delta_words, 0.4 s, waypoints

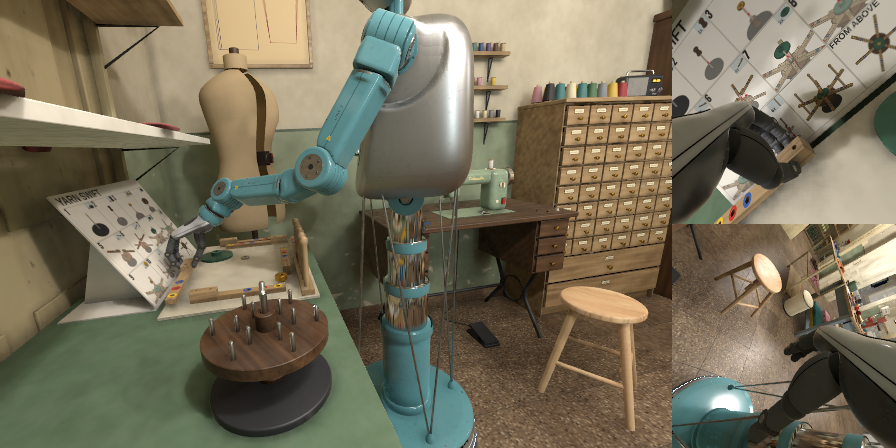R 262 329 1196, -9 96 -27, 98 4 -19, 96, tips 15 -12 123, 21 106 124, 4 106 125. L -415 283 799, -13 99 -4, 97 14 22, 17, tips 16 -32 123, 23 -64 125, 7 -64 124. Base. Camera 329, -1 24 97, 100 5 0

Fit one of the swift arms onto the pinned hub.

R right 0t500500500 L right 32 up 68 near 43 ccw 3 tipright 1 close 15t502481493i499510497m499510496 B500500500
